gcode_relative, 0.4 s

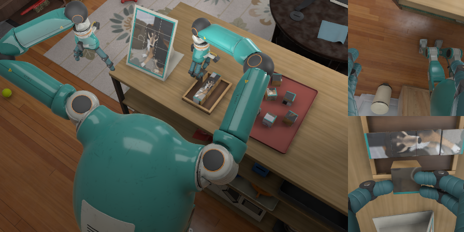R 534 3 90, -5 -5 -100, -98 17 5, 29, tips 0 -25 129, 12 18 129, -12 25 132. L 306 346 244, 0 0 -100, 0 -100 0, 126, tips 0 75 145, 12 -74 147, -12 -74 147. Base. Camera -295 -320 1191, 45 26 -85, 43 -90 -5

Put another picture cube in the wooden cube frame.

T1 G91 G1 X-0.9 Y-3.8 Z-25.9 A-0.1 B0.2 C0.0 S14.1
T1 M100 (middle) 0.0 -1.4 -0.6
